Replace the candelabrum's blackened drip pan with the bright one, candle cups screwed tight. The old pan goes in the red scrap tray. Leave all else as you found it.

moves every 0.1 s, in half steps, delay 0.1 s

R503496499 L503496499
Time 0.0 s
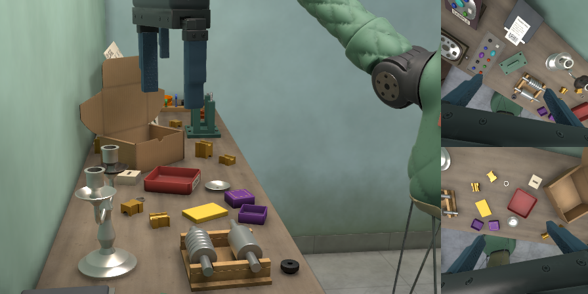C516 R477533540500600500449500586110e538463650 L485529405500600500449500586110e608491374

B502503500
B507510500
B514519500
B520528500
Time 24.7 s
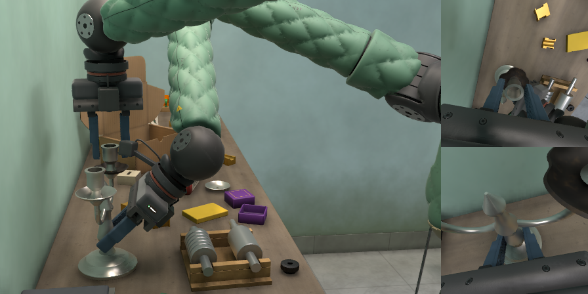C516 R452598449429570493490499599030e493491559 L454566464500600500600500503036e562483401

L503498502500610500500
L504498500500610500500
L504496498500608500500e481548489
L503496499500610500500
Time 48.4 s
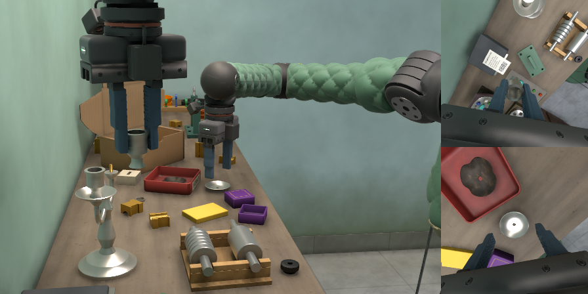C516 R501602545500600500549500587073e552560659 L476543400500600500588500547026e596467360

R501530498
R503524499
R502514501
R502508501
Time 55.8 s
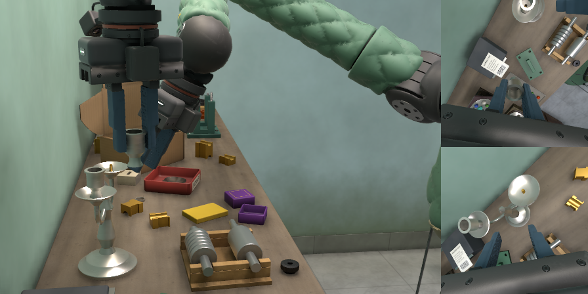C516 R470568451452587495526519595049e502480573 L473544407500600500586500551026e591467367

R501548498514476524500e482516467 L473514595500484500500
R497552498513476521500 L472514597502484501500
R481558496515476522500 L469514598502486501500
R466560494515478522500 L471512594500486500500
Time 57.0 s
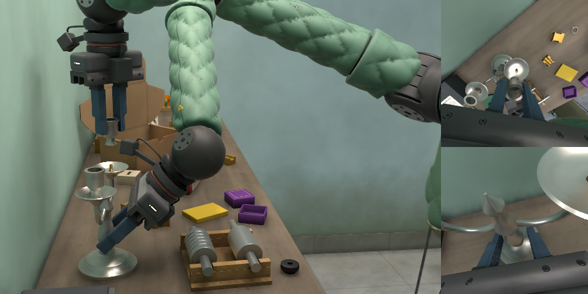C516 R453598449428569492490500599043e494489558 L455554464500600500566500575026e567472407

R501496498
R500498500500500500482
R502498501
hold
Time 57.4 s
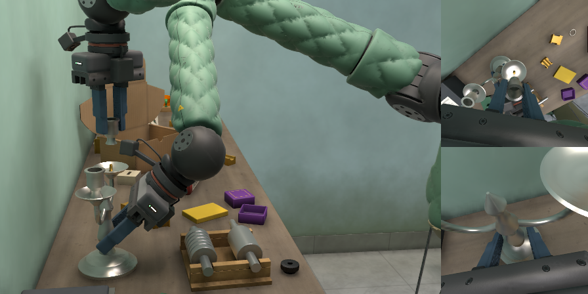C516 R452598449428569492490500599032e494489558 L455554464499600500566500575026e567472407

L503496499
hold
R503496499500500500493
R503496499500500500504
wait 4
L501526498
L500552500
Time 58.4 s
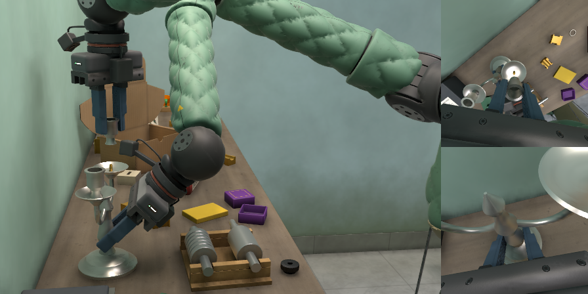C516 R452598449428569493490500599030e494489558 L455555464499600500566500575026e566473407

L500546500
L503522499
L505510499500500500500
L505508499
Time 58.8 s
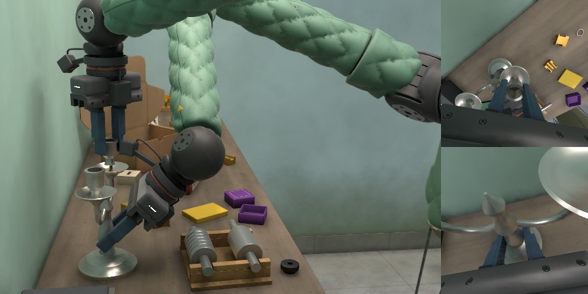C516 R452598449428569493490500599030e494489558 L454564464499600500566500575026e564476407

L503508499
L503504499
hold
hold
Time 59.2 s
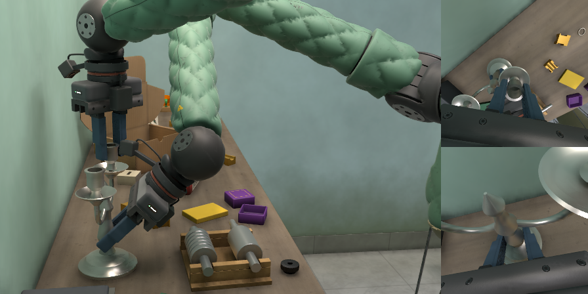C516 R452598449428569492489500599030e494489558 L454566464500600500566500575026e564477407

L503500499500526500500
L503500499500556500500
L503500499500580500500
L503500499500598500500
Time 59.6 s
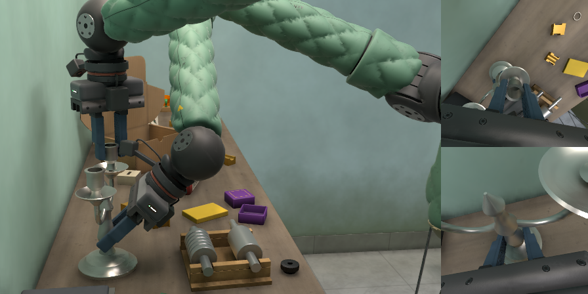C516 R452598449428569492489500599030e494489558 L454566464500600500589500545026e563480403

L503500499500608500500
L503500499500612500500
L503500499500612500500
L503500499500612500500e479552488
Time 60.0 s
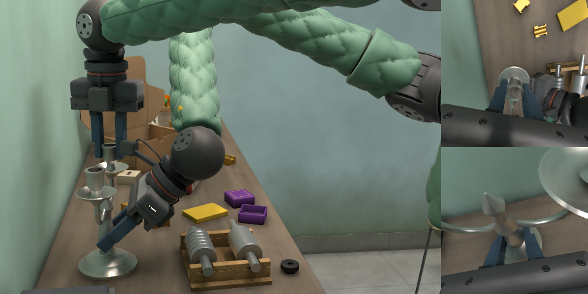C516 R452598449428569492489500599030e494489558 L454566464500600500594500466026e561488397

L503500499500612500500
L503500499500610500500
L503500499500610500500
R503496499500502500500 L503500499500612500500
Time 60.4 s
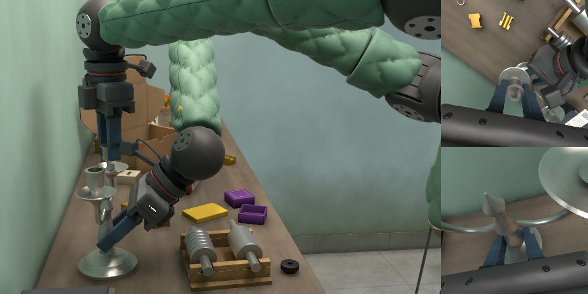C516 R452598449428569492489500599030e494489558 L454566464500600500536500407026e559495393

L503500499500610500500e482544499
L504500498500610500500
L504500498500610500500
L504500498500612500500
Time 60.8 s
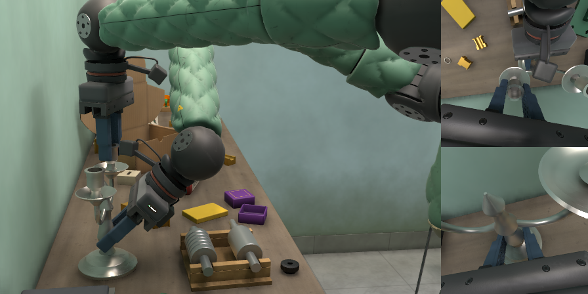C516 R452598449428569492490500599030e494489558 L454566464500600500456500410026e557501390

L504500498500612500500
L503500499498610499500
L503500499500610500500e486534508
L504500498500612500500
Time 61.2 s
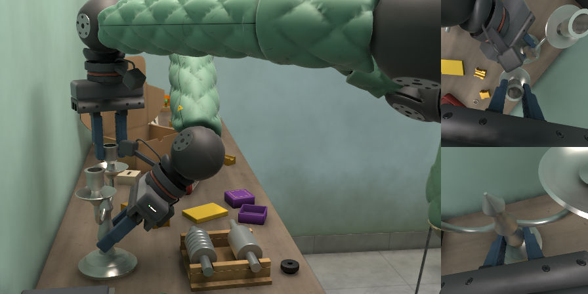C516 R452598449428569492490500599030e494489558 L454566464500600500404500474026e556506388

L504500498500610500500
L504500498500612500500
L503500499500610500500
L503500499500612500500
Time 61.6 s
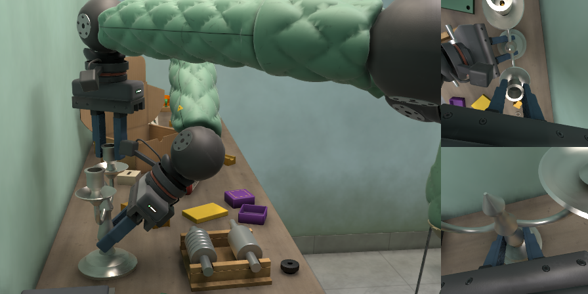C516 R452598449428569493490500599030e494489558 L454566464500600500415500553026e555511387

L503500499500612500500
L503500499500610500500
L503500499500612500500e490528510
L503500499500606500500
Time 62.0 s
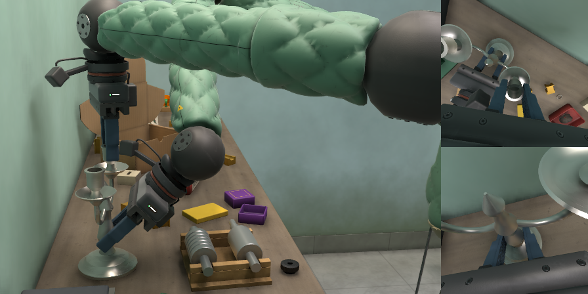C516 R452598449428569493490500599030e494489558 L454566464500600500483500599026e555515386

L503500499500590500500
L503500499500568500500
L503500499500538500500
L503500499500514500500
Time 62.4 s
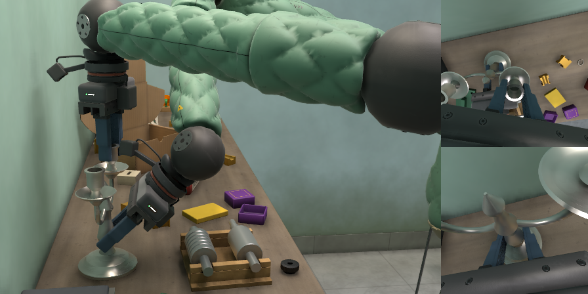C516 R452598449428569493490500599030e494489558 L454566464500600500533500594026e554518386

hold
hold
L503498499500494500510
L503498499500482500500
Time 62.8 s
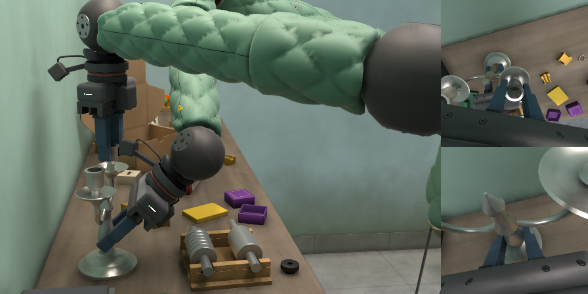C516 R452598449428569493490500599030e494489558 L454566464500600500533500594026e554518386

L503498499500446500500
L503496499500410500500
L503494499500394500500e496492516
L503494499499390502500
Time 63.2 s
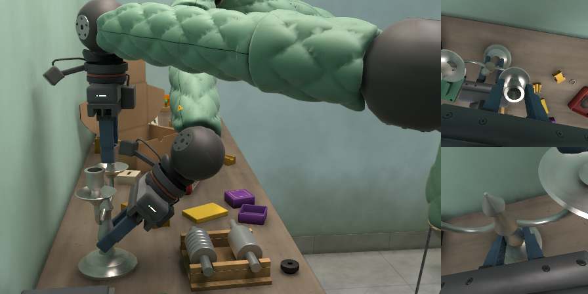C516 R452598449428569493490500599030e494489558 L454566464500600500475500597036e555515387

L504496498499390502500
L504498500502390501500
L503496499502392501500
L503496499500392500500e496488519
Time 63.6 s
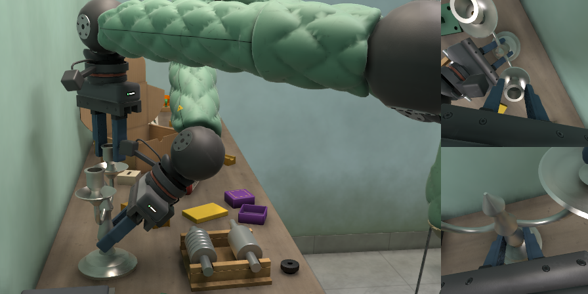C516 R452598449428569493490500599030e494489558 L454566464500600500412500547036e555512387

L503496499500388500500
L504494500500390500500
L504496500500390500500
L503496499500390500500
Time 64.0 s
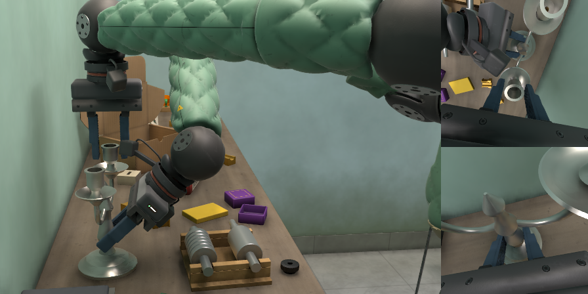C516 R452598449428569493490500599030e494489558 L454566464500600500407500464036e556506389

L503496499500392500500
L503496499499392502500e497486521
L503496499499392502500
L504496500500392500500
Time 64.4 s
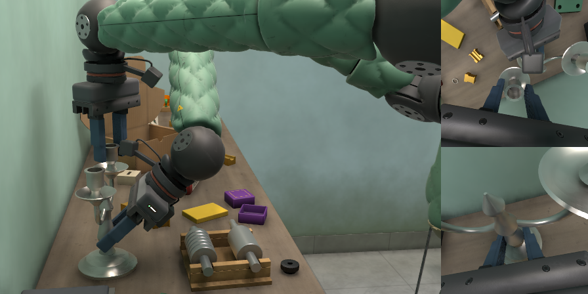C516 R452598449428569493490500599030e494489558 L454566464500600500464500407036e558501391

L505496499500392500500
L503496499500390500500
L503494499500388500500e499484525
L503498499500390500500
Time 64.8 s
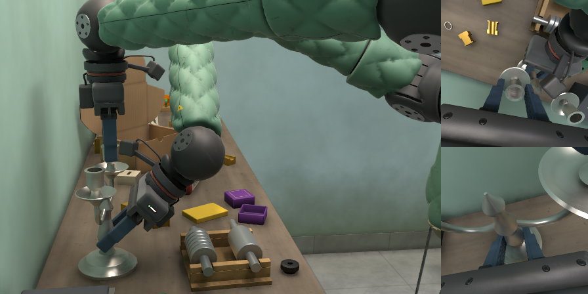C516 R452598449428569493490500599030e494489558 L454566464501600500544500410036e559495393

L503496499499390502500
L503496499500390500500
L503494499500390500500
L503498499500392500500
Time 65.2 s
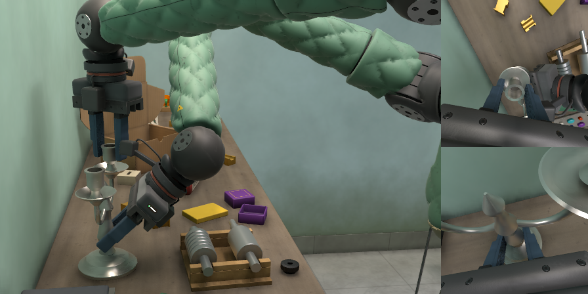C516 R452598449428569493490500599030e494489558 L454566464501600500596500473036e561488397

L503496499500390500500e500480537
L505496499500392500500
L504494500499390502500
L503496499500398500488
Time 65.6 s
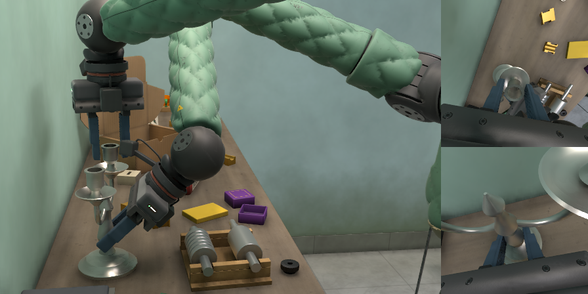C516 R452598449428569493490500599030e494489558 L454566465500600500585500553036e563480404

L501496498500442500500
L504496498500496500500
L504498500500552500500
L504498498500590500500
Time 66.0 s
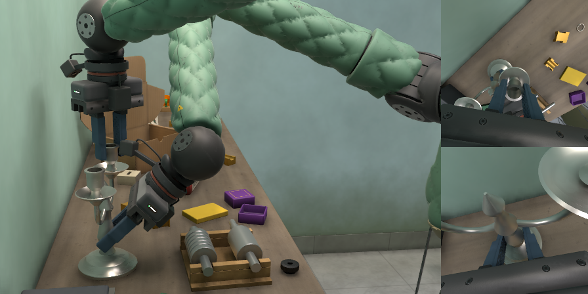C516 R452598449428569493490500599030e494489558 L454566464500600500579500561026e563479404

L504498498500608500500
L503498499500610500496
L503498499500610500500
L503498499500610500500
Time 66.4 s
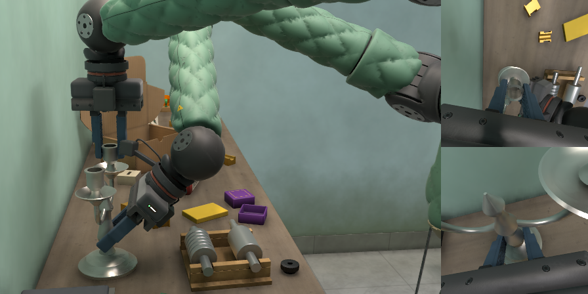C516 R452598449428569493490500599030e494489558 L454566464500600500598500483026e561487398

L503498499500610500500
L503498499500612500500
L503498499500612500500e480548495
L503498499500610500500
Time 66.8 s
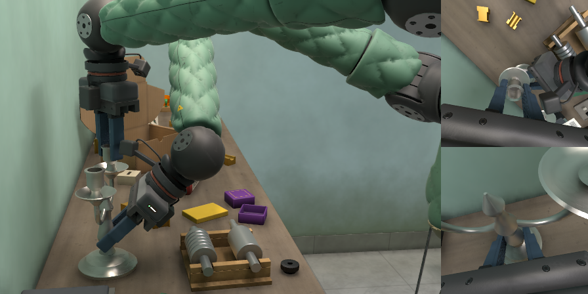C516 R452598449428569493490500599030e494489558 L454566464500600500554500416026e559494393

L503498499500612500500
L503498499500610500500
L503498499500610500500
L503498499500608500500
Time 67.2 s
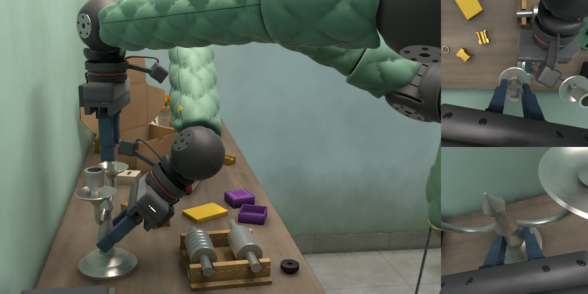C516 R452598449428569493490500599030e494489558 L454566464500600500471500404026e558501390

L503498499500608500500e485538505
L503498499500610500500
L503498499500612500500
L503498499500612500500
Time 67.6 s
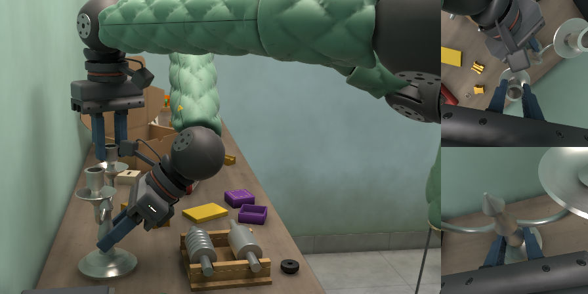C516 R452598449428569492490500599030e494489558 L454566464500600500410500457026e557506388

L503498499500608500500
L503498499500608500500
L503498499500610500500e488530509
L503498499500608500500
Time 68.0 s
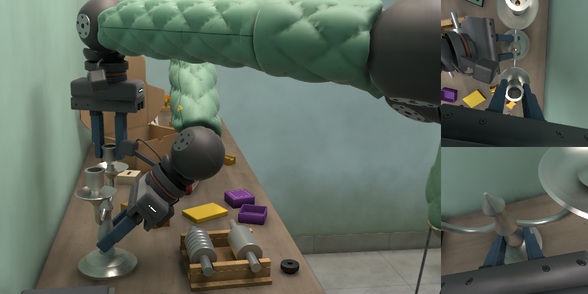C516 R452598449428569492490500599030e494489558 L454566464500600500407500537026e556511387

L503498499500610500500
L503498499500610500500
L504498500500610500500
L504498500500608500500
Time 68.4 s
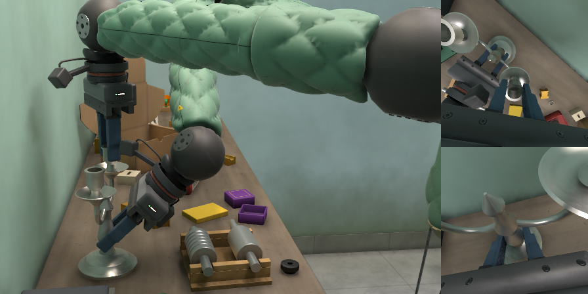C516 R452598449428569492490500599030e494489558 L454566464500600500467500594026e555515386

L504498500500608500500
L504498500500602500500
L503498499500562500500e493514512
hold
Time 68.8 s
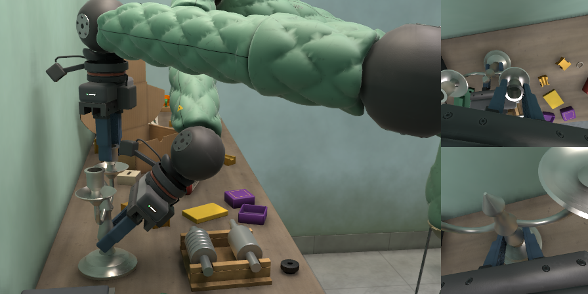C516 R452598449428569493490500599030e494489558 L454566464500600500533500594026e554518386

hold
hold
L503498499500494500510
L503498499500482500500
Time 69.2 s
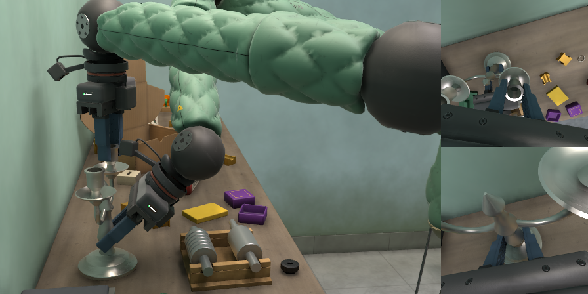C516 R452598449428569493490500599030e494489558 L454566464500600500533500595026e554517386

L503498499500446500500
L504496500500410500500
L504494500500394500500
L503494499499388502500
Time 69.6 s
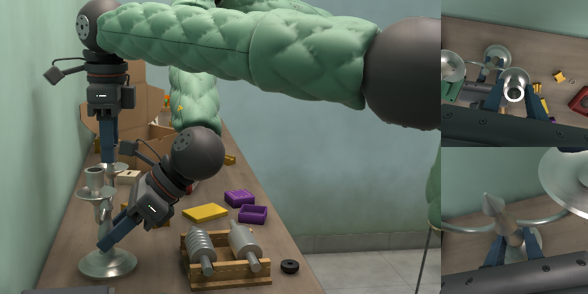C516 R452598449428569493490500599030e494489558 L454566464500600500475500597036e555515387

L504496498499390502500
L505498499500390500500e497492514
L503496499502390501500
L503496499502392501500
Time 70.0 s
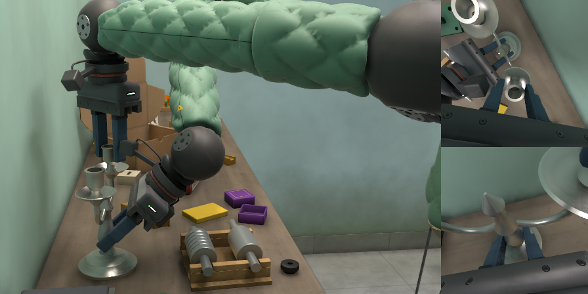C516 R452598449428569493490500599030e494489558 L454566464500600500411500546036e556511387

L504498500500390500500
L503496499500390500500
L503496499500392500500e495490520
L503496499500390500500
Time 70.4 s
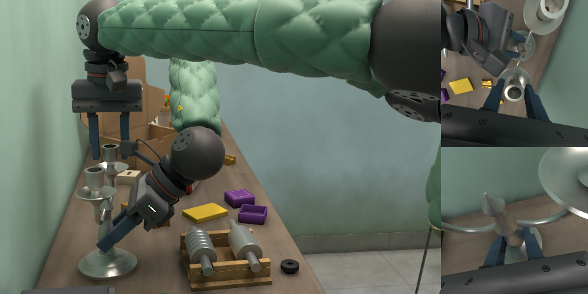C516 R452598449428569493490500599030e494489558 L454566464500600500406500466036e556507388

L504496500500390500500
L504496500499392502500
L503496499499388502500
L503496499500390500500e496488523
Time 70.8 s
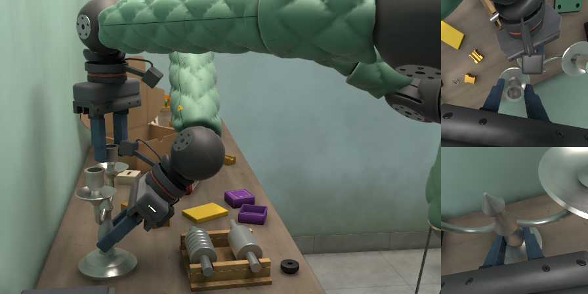C516 R452598449428569493490500599030e494489558 L454566464500600500463500407036e557502390

L503496499500390500500
L504496500500390500500
L504496500500392500500
L504496498500392500500
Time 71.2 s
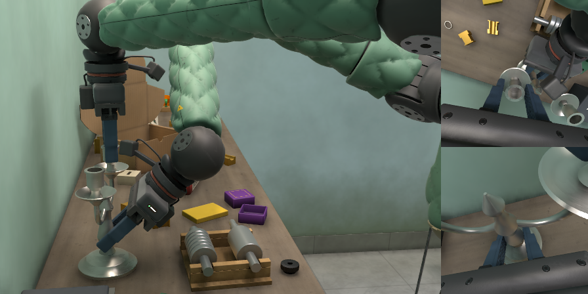C516 R452598449428569493490500599030e494489558 L455566464501600500545500411036e559496393

L503496499499392502500e497486526
L503496499500392500500
L503496499500390500500
L503496499500390500500e497482533
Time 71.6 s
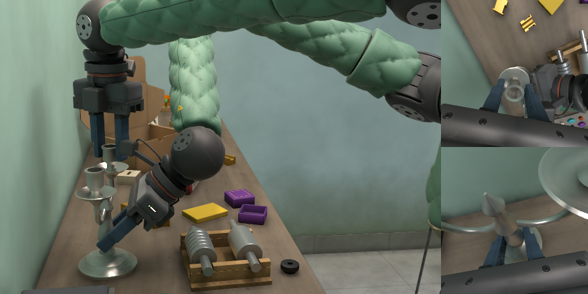C516 R452598449428569493490500599030e494489558 L454566464501600500596500474036e560489396

L504496500500392500500
L503496499500394500500
L503496499500390500500
L503496499500400500488
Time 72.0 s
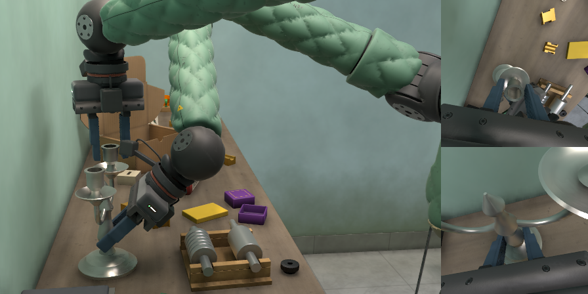C516 R452598449428569493490500599030e494489558 L454566464500600501585499553036e562481402

L503496499499442502500
L504496498500496500500
L504496498500552500496
L505496499500590500500
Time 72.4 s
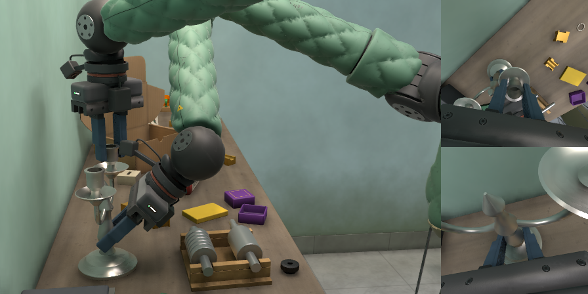C516 R452598449428569493490500600030e494489558 L454566464500600500580500560026e563480403

L504496498500606500500
L504496500500612500500
L504496500500610500500
L503496499500610500500
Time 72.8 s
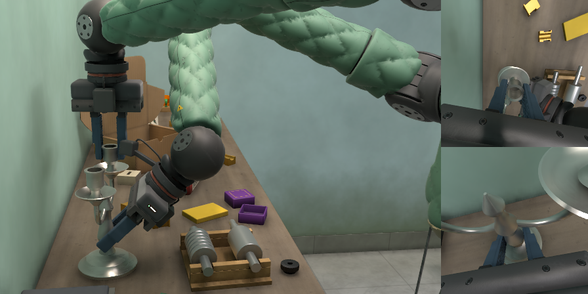C516 R452598449428569493490500600030e494489558 L454566464500600500599500483026e561488397

L503496499500610500500e482550492
L504496500501610498500
L504496500501608498500
L504496500501610498500
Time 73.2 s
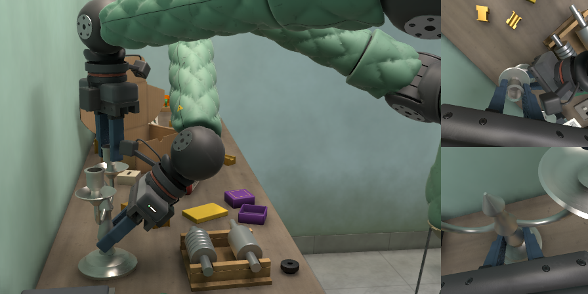C516 R452598449428569493490500599030e494489558 L454566464500600500553500415026e559495393

L504496498501610498500
L503496499501610498500e487542499
L503496499500610500500
L504496500500608500500
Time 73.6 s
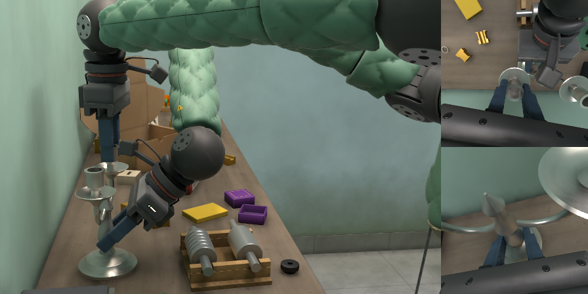C516 R452598449428569493490500599030e494489558 L454566464500600500471500404026e558501390

L503496499500608500500
L503496499500608500500
L504496500500610500500
L504496500500610500500
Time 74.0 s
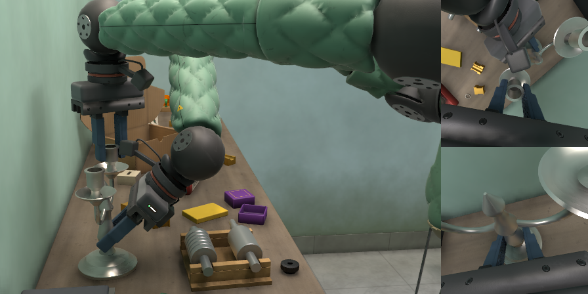C516 R452598449428569493490500599030e494489558 L454566464500600500410500456026e556507388

L503496499500612500500
L503496499500608500500e487528511
L503496499500608500500
L504496500500608500500
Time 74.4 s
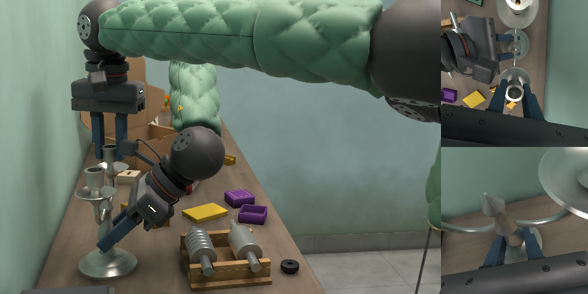C516 R452598449428569493490500600030e494489558 L454566464500600500408500538026e556511387

L504496500500608500500
L504496500500608500500
L504496500500610500500
L504496500500610500500
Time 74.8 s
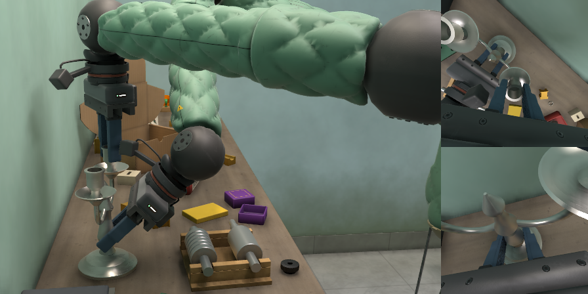C516 R452598449428569493490500600030e494489558 L454566464500600500466500594026e555516386

L503496499500610500500
L503496499500604500500
L504496500500564500500
hold
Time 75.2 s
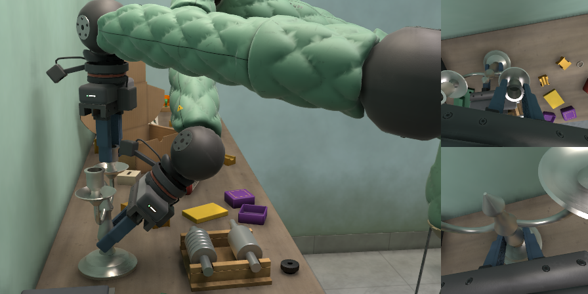C516 R452598449428569493490500600030e494489558 L454566464500600500533500594026e554519386

hold
L503496499500500500500
hold
L503496499500500500510
L503496499500494500500
L503496499500482500500e494500515
